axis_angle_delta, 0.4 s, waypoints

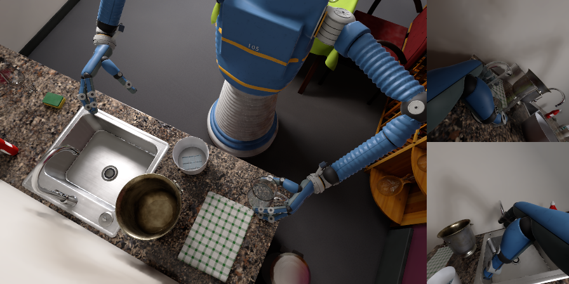R 680 -410 1206, 41 66 -62, 91 -36 21, 154, tips 26 -17 196, 37 167 199, 7 168 200, -22 168 194. L 715 320 1014, 22 -95 -23, -97 -22 0, 109, tips 23 -14 198, 37 -147 202, 5 -149 199, -22 -148 193. Camera 1021 230 2220, -33 -16 -93, -45 89 1

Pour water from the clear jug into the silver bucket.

right position: -0.2 -0.1 0.1
left position: 5.3 -5.1 7.7; rotation: 1.00 -0.08 -0.05 7.6; gripper: 9.3; thumb: 0.6 -2.3 -0.1; index: 0.0 0.3 0.0; middle: 0.2 1.6 0.0; ring: 0.0 0.4 0.0
